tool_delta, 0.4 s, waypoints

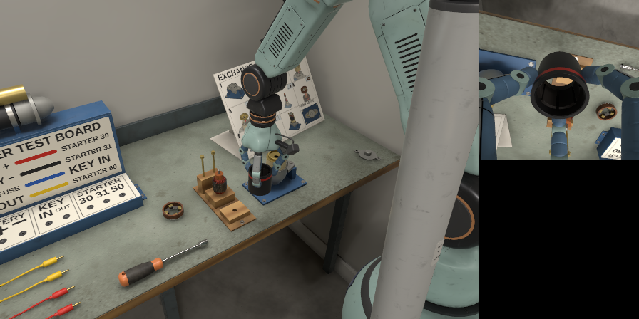R 48 576 729, 0 100 0, -96 0 -28, 53, tips 0 -34 146, 30 17 146, -30 18 146. Base. Camera 744, 0 59 81, 100 1 0

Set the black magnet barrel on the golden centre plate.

R404430472500499515486t500515495i479490492m522489491 B500500500
